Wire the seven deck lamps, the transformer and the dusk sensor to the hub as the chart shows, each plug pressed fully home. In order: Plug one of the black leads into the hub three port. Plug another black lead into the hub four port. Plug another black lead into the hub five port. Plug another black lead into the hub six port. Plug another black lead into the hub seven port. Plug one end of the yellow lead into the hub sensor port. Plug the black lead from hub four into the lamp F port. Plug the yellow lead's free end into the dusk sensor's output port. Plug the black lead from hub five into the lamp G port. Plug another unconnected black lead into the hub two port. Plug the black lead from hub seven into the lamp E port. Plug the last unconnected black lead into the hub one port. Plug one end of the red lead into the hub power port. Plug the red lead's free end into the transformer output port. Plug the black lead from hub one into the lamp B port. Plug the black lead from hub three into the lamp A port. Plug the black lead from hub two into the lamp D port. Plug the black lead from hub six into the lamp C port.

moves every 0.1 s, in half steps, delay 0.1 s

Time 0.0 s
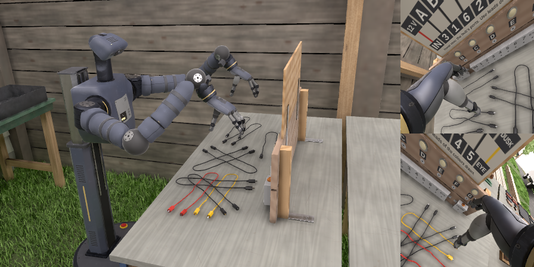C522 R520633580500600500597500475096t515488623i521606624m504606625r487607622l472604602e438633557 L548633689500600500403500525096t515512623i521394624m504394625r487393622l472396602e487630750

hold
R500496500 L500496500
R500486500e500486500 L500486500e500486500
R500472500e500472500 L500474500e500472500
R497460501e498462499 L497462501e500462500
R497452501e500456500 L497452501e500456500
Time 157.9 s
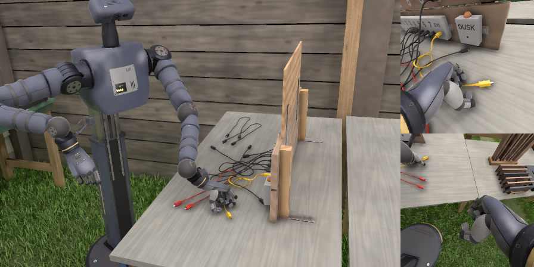C522 R401660543507591542559530425014t518527606i517567608m506543574r490540566l479539560e307595562 L517708557521590461412500452018t517476606i517429607m506456574r490459565l478461560e482637638

L504484489496516500500t501494498i501506498m500500499r500500499l500500499e531494514
L509474482492528498500t500497500i500503500m501500500r499500500l501500500e553488524
L511472478492532498500t501493498i501507498m500500499r500500499l500500499
L510478476493528500500t500503501i500499501
L507502472497516501500t500499500i500503500r500500501
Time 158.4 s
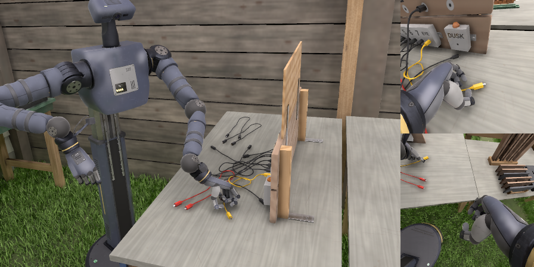C522 R401660543507591542559530425014t518527606i517567608m506543574r490540566l479539560e307595562 L518703553515588454405499468012t517472606i517434607m507457574r490460565l479461559e490635642

L505524473500506500500t500503501i500498501m500500501l500500501
L501530479i500499501
L501528491
L501524498
L502518501
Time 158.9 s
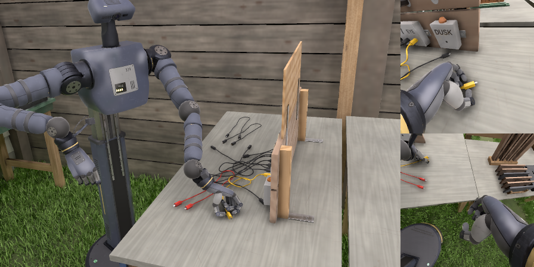C522 R401660543507591542559530425014t518527606i517567608m506543574r490540566l479539560e307595562 L519709547511587452403499475013t517473606i518433608m506457574r490460566l478461560e484634637

hold
hold
Lt499500501i499498501
hold
Lt500496501i500504501
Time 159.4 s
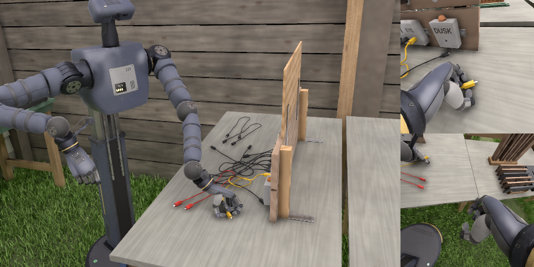C522 R401660543507591542559530425014t518527606i517567608m506543574r490540566l479539560e307595562 L519709547511587452403499475013t518473606i518434607m506457574r490460566l478461560e482634636

Lt500495501
hold
Li500505500
Lt499498500
L501510503t499498500i500504501
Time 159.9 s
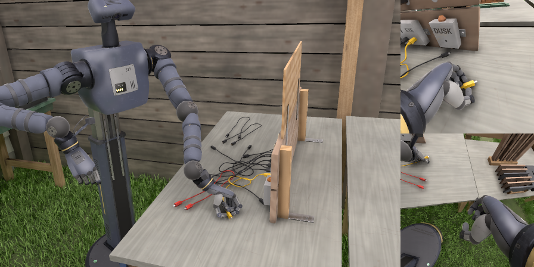C522 R401660543507591542559530425014t518527606i517567608m506543574r490540566l479539560e307595562 L519709547511587452403499475006t518469606i518438607m506457574r490460566l478461560e482634636

Lt499497500i500499501
Lt500496498i501505498m500500499r500500499l501500499
Lt501487493i503513493m500500497r500500497l501500498
Lt502481489i504519489l501500497
Lt501480489i503519489m500500497r500500497
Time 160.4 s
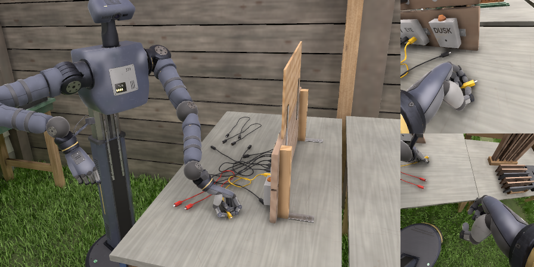C522 R401660543507591542559530425014t518527606i517567608m506543574r490540566l479539560e307595562 L519709547511587452403499475003t519467605i520442606m506456572r490460565l479460558e482634636

Lm500500497r500500497l501500498
Lm500500497r500500497l501500498
Lm500500497r500500497l500500498
L502508504500500500500t502480489m500500497r500500497l500500498
hold
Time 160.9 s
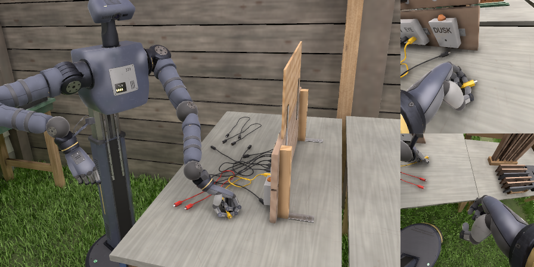C522 R401660543507591542559530425014t518527606i517567608m506543574r490540566l479539560e307595562 L519709547511587452403499475001t519466605i519442606m506456568r490460561l479460555e482634636

Lm500500497r500499497l500499498
L502506504
L502500504
L502492501m500499498r500499499l500499498
L502478501499498502500t502481488r500499499
L502462501500496507500t501485491i502514492m500499498
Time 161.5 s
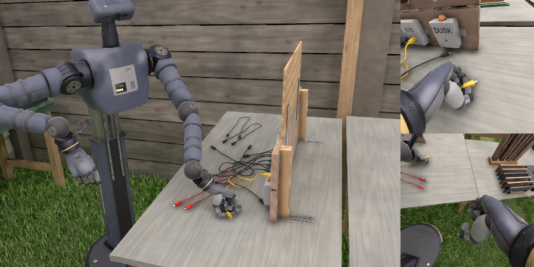C522 R401660543507591542559530425014t518527606i517567608m506543574r490540566l479539560e307595562 L519709547511587452403499475001t518465606i519442606m506456564r490459557l478459552e483634637

L504446505501492522500t501489494i502510495m500499498r500499498l500499499
L506434506500486539500t501492496i501508497e557472518
L509424512496478554500t502490494i500510495r499499499e561468522
L510422522492472560500t502487493i500512494m500500501r499499500
L513426538487468557500t502485491i501514492
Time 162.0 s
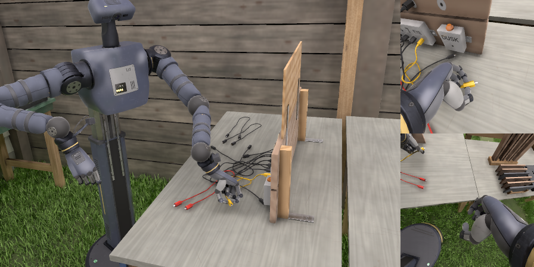C522 R401660543507591542559530425014t518527606i517567608m506543574r490540566l479539560e307595562 L519696548497587452408478467003t517466606i520442607m506455562r490458555l478458550e496629642

L517434550483464548500t503483490i502515491
L525448559483460536500t503481488i503517490
L533466562486456524500t504480487i503518489
L543490556488452512500e524514554
L547512542493450503500e511512532
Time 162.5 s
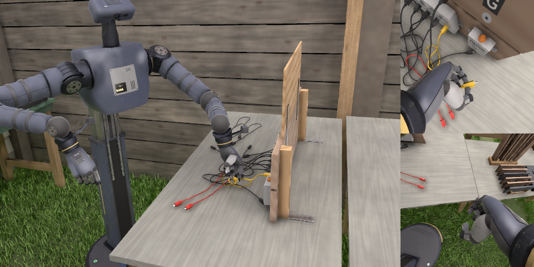C522 R401660543507591542559530425014t518527606i517567608m506543574r490540566l479539560e307595562 L524678559481573435441438448002t517466606i520443607m506455563r490457556l478458550e508631659

L544538524501450494500t502482490i503515491e491512499
L537556508506452490500t501487493i502512494m500500499r500499499
L530566497509460489500t501490495i502509496
L525564494511472490500t502487493i502511494
L519548495507484492500t503485491i501513492
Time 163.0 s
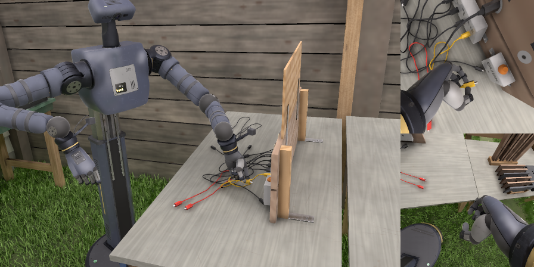C522 R401660543507591542559530425014t518527606i517567608m506543574r490540566l479539560e307595562 L536686567513572432468438428002t518466606i520443607m506455562r490457555l478458550e505634657

L514530497t503483490i501515491m500500501
Lt503482489i500516490
L500502500t503486492i502512493
Lt502491495i501508496m500500499
Lm500500499
